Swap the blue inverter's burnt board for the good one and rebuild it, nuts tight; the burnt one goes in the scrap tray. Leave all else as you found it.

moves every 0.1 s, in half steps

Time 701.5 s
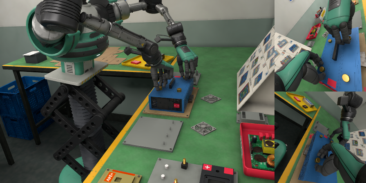C524 R518601482500600500552500585027t515526624i523567625m507568625r490540566l479539560e452515410 L547601506500600501460499592026t515474624i524432625m506432625r490460566l479461560e523528608

R502498501498446499500e504580485 L502498501500448500500e502538501
R501502498500420500500 L500502500500418500500e509550484
R501500498500398500500 L500502500498396499500
R499498502500386500500 L501498498499386498500
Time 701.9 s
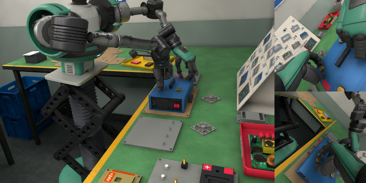C524 R518601482501600499505501600027t515526624i523567625m507568625r490540566l479539560e456529410 L547601506500600500421499561026t515474624i524432625m506432625r490460566l479461560e525536606

R499500504500394500500 L499498498499396498500e529514417
R499500502499416502500 L499500498501416498500
R500500500499446502500e537502531 L500500500502446499500
L498500501502474501500
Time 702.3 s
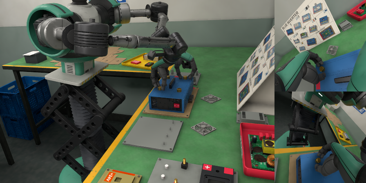C524 R518601482500600500448500585027t515526624i523567625m507568625r490540566l479539560e467533418 L548602506500600500400500507026t515474624i524432625m506432625r490460566l479461560e529539593

hold
R500498500498500499500
hold
R500500500
